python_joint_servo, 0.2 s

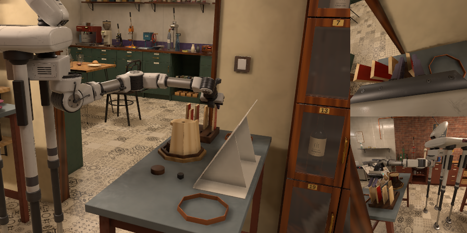R joints -43 97 94 69 133 88 -90, 944 252 161, 35 70 -62, 89 -45 0, 22. Torso joints 594. Base. Camera 562 -1429 587, 10 96 -27, 100 -9 3
arm.servo_j([-0.754, 1.701, 1.633, 1.202, 2.327, 1.544, -1.564])
arm.gripper.move(0.022)
torso.move(0.594)
base.move(0.000, 0.000, 0.000)

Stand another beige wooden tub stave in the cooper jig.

arm.servo_j([-0.754, 1.701, 1.633, 1.204, 2.328, 1.545, -1.565])
arm.gripper.move(0.000)
